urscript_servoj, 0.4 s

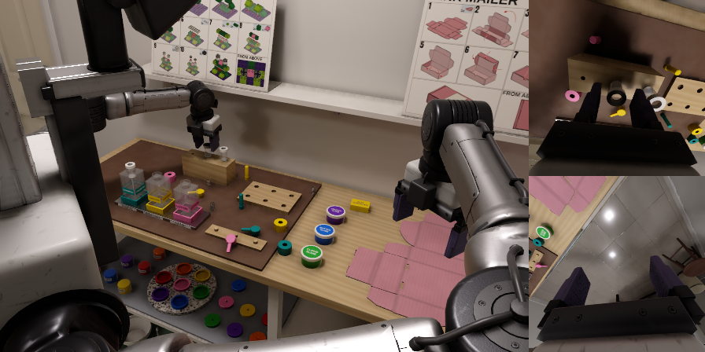R joints 108 36 -93 89 105 -98 54, 560 -188 327, 0 0 -100, 0 -100 0, 94. L joints 81 73 -85 73 83 -79 36, 525 629 132, 12 9 -99, 57 -82 0, 47. Torso joints 341. Base. Camera 70 -513 728, 44 74 -51, 87 -50 1
servoj([1.8928, 0.6265, -1.6313, 1.5552, 1.8297, -1.7033, 0.9381]) # right
rq_move(0) # right
servoj([1.4111, 1.2678, -1.4822, 1.2687, 1.4528, -1.3751, 0.6239]) # left
rq_move(129) # left
set_torso([0.341])
set_base([0.000, 0.000, 0.0000])

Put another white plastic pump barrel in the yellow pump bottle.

servoj([1.4105, 1.2687, -1.4803, 1.2682, 1.4565, -1.3740, 0.6222]) # left
rq_move(151) # left
set_base([0.000, 0.000, -0.0003])
